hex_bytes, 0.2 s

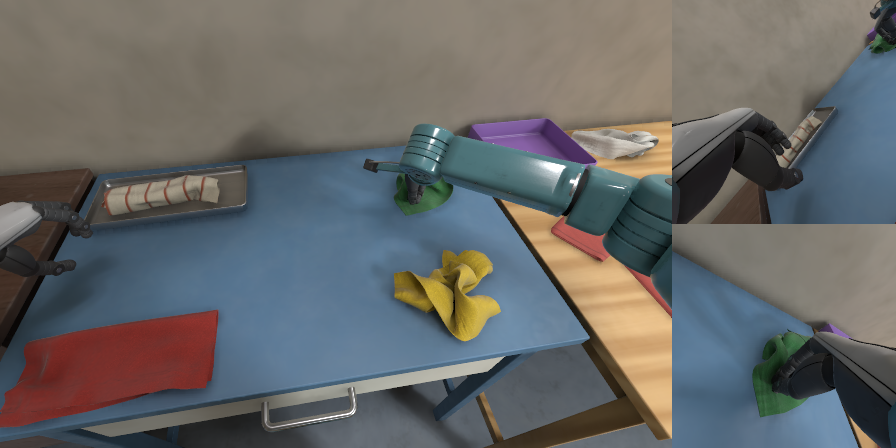R 167 474 495, 1 100 3, 41 -3 91, 0, tips 14 42 125, 20 48 125, 5 46 125. L -382 365 276, 8 91 41, -18 42 -89, 33, tips 15 -22 125, 21 -70 125, 4 -71 125. Base. Head -9 49. Camera 1269, 0 75 66, 100 0 0

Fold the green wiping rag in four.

8058007F7800800800FFF7F87CE81280782280E7FD81B804800800800800800800A6E800800800800800800800800800800800800800800
